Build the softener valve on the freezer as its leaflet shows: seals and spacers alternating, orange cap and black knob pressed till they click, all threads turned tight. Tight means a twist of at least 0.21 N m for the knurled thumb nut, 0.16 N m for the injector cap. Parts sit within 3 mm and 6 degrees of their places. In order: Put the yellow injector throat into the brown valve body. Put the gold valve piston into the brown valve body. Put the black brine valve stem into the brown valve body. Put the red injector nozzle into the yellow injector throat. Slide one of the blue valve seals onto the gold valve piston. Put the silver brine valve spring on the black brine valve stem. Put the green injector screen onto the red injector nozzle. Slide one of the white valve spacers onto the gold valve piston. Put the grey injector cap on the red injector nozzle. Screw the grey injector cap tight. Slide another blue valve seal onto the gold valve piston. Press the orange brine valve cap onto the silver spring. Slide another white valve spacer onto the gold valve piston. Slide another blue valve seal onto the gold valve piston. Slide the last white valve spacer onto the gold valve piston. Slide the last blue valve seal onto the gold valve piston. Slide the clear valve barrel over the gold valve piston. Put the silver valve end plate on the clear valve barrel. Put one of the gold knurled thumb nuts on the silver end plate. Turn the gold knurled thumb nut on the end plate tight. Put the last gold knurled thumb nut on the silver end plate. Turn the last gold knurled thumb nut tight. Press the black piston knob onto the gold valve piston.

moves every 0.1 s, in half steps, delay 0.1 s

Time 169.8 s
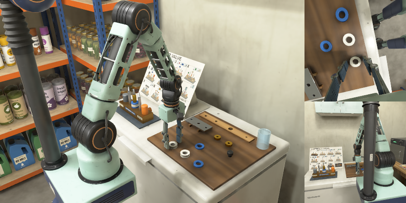C528 R509687508500600500418500442057e481544468

hold
R501498498500500500460
R503500500500500500460
R502500501500500500460
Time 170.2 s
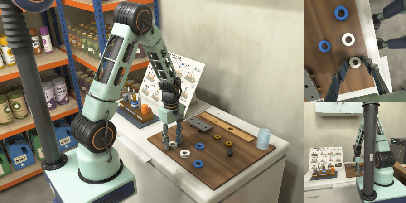C528 R509687508500600500418500442057e481544469

hold
hold
R498500499500500500460
R500500500500500500460
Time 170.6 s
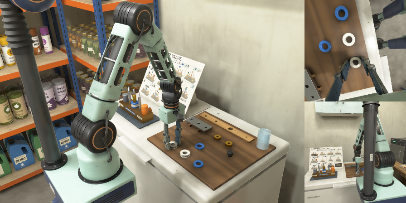C528 R510687508500600500418500442039e481545469

R500500500
R500496500
R499480502
R498460503
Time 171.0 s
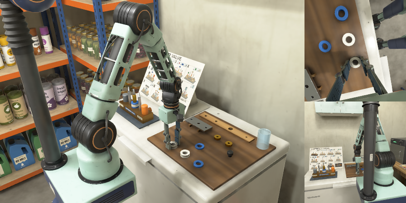C528 R510687508500600500418500442038e481544469

R492438514
R484422530
R472422549
R465432563
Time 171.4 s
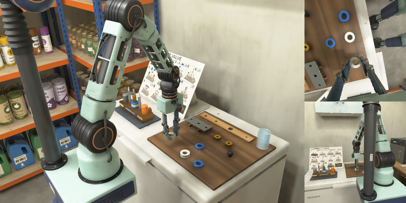C528 R508674511501600500418501442038e474539463

R458446576
R454458582
R450466587
R450470587e488512538
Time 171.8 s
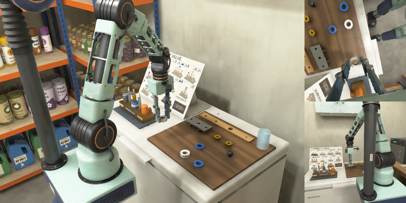C528 R499662527500600500418500442038e468538465

R452472588
R450474587
R450472587
R450472587
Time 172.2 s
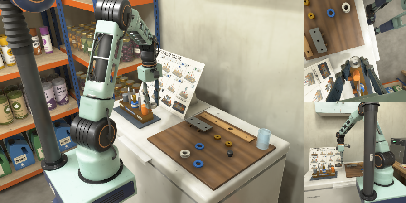C528 R488655547500600499418500442038e466542474

R451472586
R452472588
R452472588
R450474587
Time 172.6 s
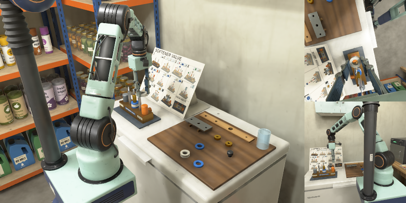C528 R477648566500600499418500442038e465548486

R454486582
R459500574
R474518547
R487528522
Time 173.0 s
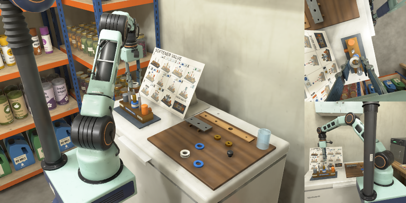C528 R467645584500600499418500442038e462558499

R497520508
hold
hold
hold
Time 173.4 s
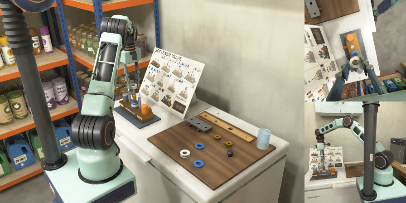C528 R466649587500600500418500442038e461561502

hold
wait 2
R500518500
R501534498
R501542498
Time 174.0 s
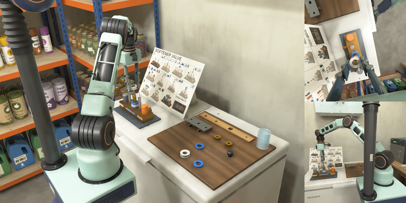C528 R466652587500600500418500442038e461562502

R500540500
R500532500
R500520500
R500518497
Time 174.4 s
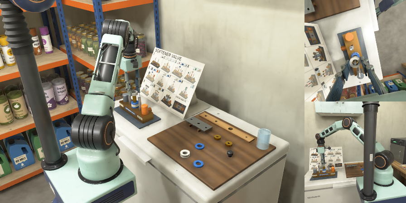C528 R466659587500600500418500442038e462564504

R500526500
R500536500
R500540500
R500532500
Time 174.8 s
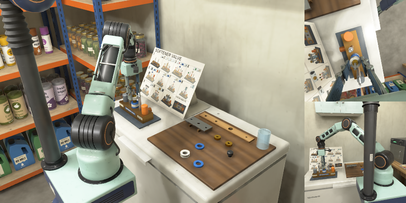C528 R466666587500600500418500442038e462565505

R500522500
hold
R500502500
hold
hold
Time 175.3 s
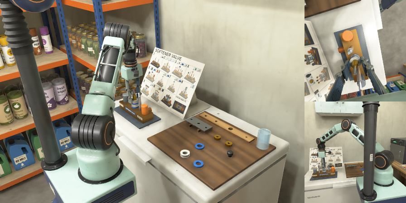C528 R466670587500600500418500442038e462567506

R500502500500500500518
hold
hold
hold
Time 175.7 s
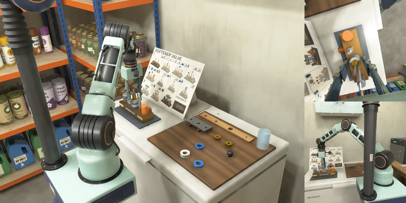C528 R466670587500600500418500442056e462567506

hold
hold
R500488500
R500470500
R500444500
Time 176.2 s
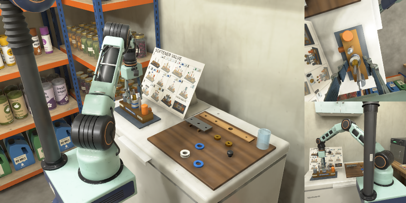C528 R466668587500600500418500442057e462566506

R500420500
R500404500
R500398500
R513414485
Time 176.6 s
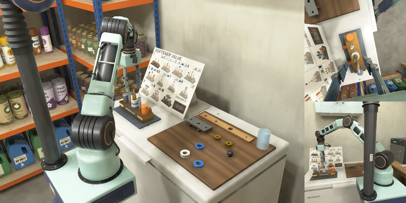C528 R466650587500600501418501442057e461561502

R536444459
R557484437
R564514430
R567532427
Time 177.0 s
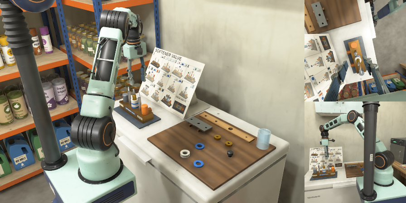C528 R474641577500600501418501442057e464554493

R566538424
R566538424
R566538424
R565536429
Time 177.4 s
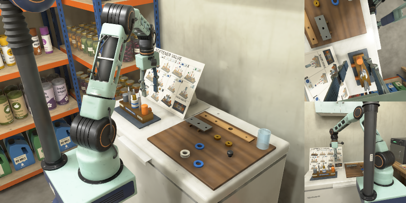C528 R489649560500600501418500442057e468547482

R568536425
R565536426
R566538424
R565536426
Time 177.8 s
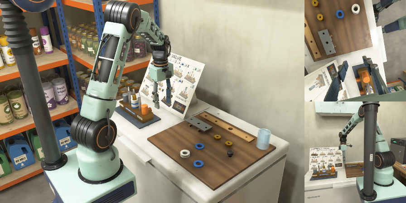C528 R504657544500600500418500442057e473544475

R565536426e518498481
R566536424
R565536426
R568538425
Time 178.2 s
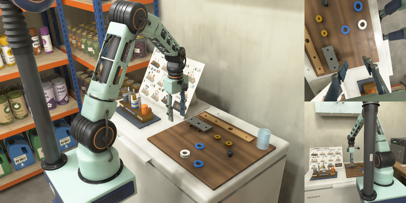C528 R518665527500600500418500442057e478543469

R567538427
R564538428
R561538431
R549536444
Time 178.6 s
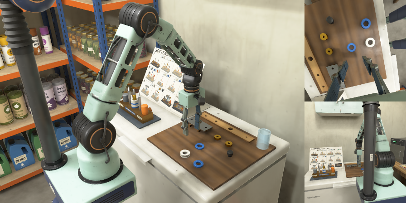C528 R532674511500600500418500442057e485545465

R532532466
R516524482
hold
hold
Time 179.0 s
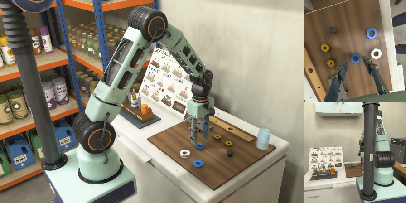C528 R539680504500600500418500442057e492548463

hold
hold
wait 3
R500516500
R500530500
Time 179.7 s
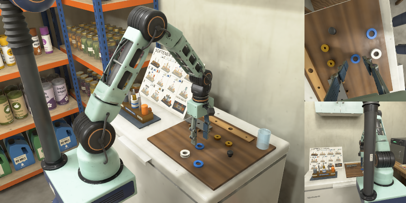C528 R538680504500600500418500442057e491548464

R500534500
R500528500
R498518499
hold
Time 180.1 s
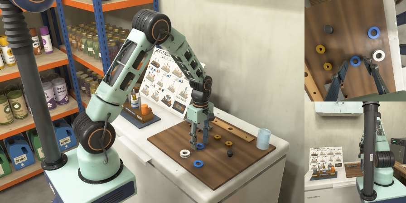C528 R538687504500600500418500442057e495551466

hold
hold
R500500500500500500460
R500500500500500500460
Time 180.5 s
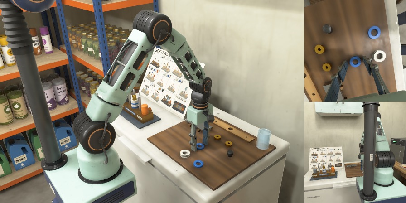C528 R538687504500600500418500442057e495551466

R500500500500500500460
R500500500500500500460
R500500500500500500460
hold
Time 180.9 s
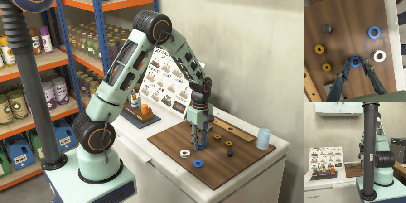C528 R538687504500600500418500442039e495551466

R499496502
R499480502
R495458507
R483436520
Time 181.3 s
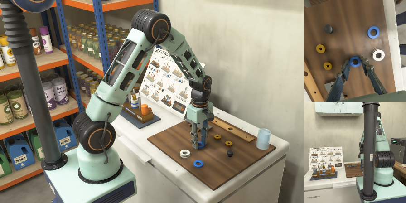C528 R538684504500600500418500442038e494551465

R467426536
R452434554
R440450568
R435464574
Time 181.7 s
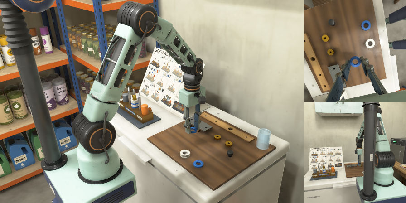C528 R530670513501600500418501442038e485544464

R432468579
R433472577
R433470577
R431472576
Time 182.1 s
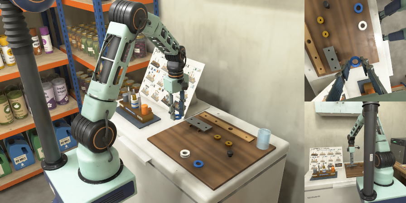C528 R515663531501600500418500442038e478543469

R430472578
R430472581
R433472577
R431470576
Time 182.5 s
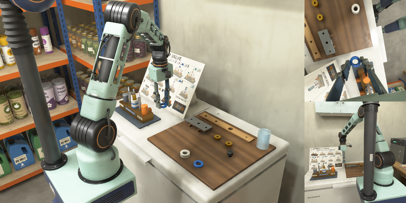C528 R500656548500600500418500442038e473544475

R430470578
R432472579
R433472577
R430470578e472528549
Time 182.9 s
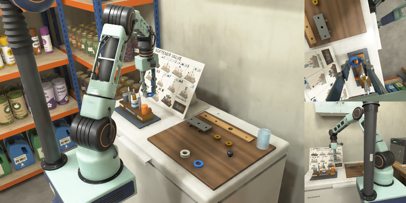C528 R484649566500600500418500442038e469548484

R430474578e470532552
R434484576
R442496567
R460516545
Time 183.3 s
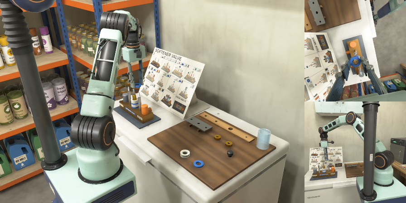C528 R470645582500600499418500442038e463556496

R479530522
R495522507
hold
hold
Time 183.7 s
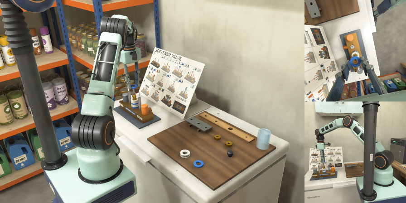C528 R466649587500600500418500442038e461561502

R500500500
hold
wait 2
R500518500
R500536500
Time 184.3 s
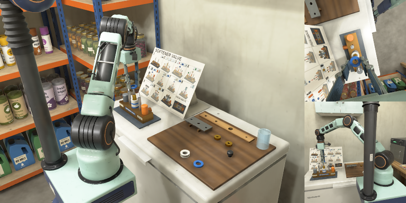C528 R466649587500600500418500442038e461561502

R500544500
R500542500
R500532500
R500522500
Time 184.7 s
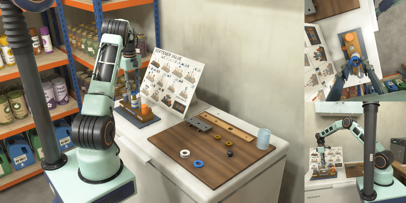C528 R466659587500600500418500442038e462563503

R500524500
R500530500
R500530500
R500522500
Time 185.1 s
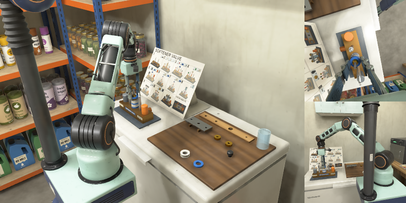C528 R466664587500600500418500442038e462565505

R501512498
hold
hold
R500502500500500500518
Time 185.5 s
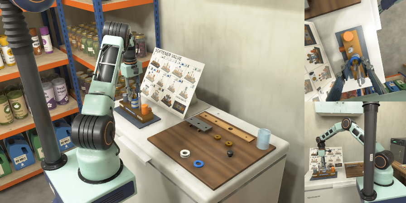C528 R466666587500600500418500442038e462565505

hold
hold
hold
hold
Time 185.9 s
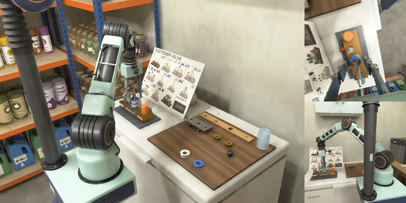C528 R466667587500600500418500442057e462565505

hold
R500488500
R500470500
R500444500
R500418500
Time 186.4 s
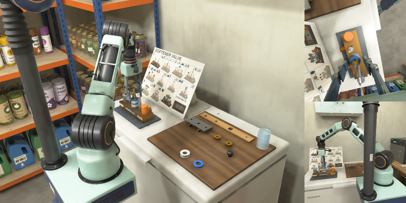C528 R466664587500600501418501442057e462564504

R507410490
R518418471
R533450447
R543494425
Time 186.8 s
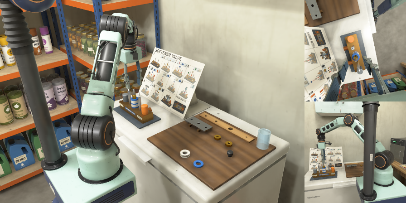C528 R468646584500600501418501442057e462557498

R551524414
R553532412
R551532411
R551532411497500500500
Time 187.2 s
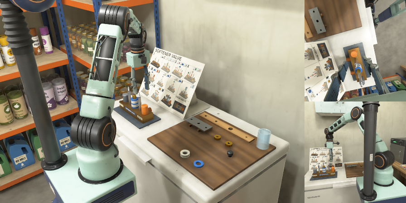C528 R478648566500600501418501442057e465547485

R554532411
R553532412
R550532413
R551532411
